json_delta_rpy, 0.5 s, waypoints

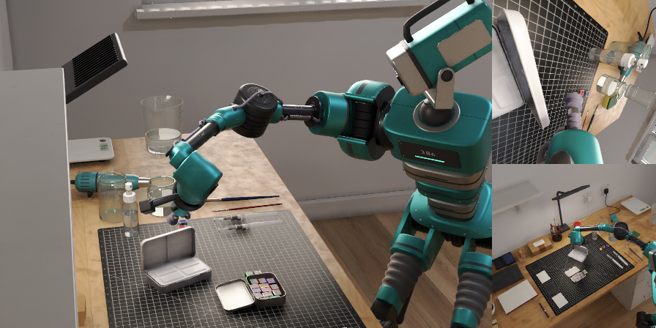R 563 -395 92, -26 -60 -76, -10 -76 64, 40. Camera 1736 526 823, -78 -49 -38, -53 85 0

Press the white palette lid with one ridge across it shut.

{"arm": {"position": {"x": 31.3, "y": 55.3, "z": -24.5}, "rotation": {"roll": 27.7, "pitch": -11.3, "yaw": -3.2}}}
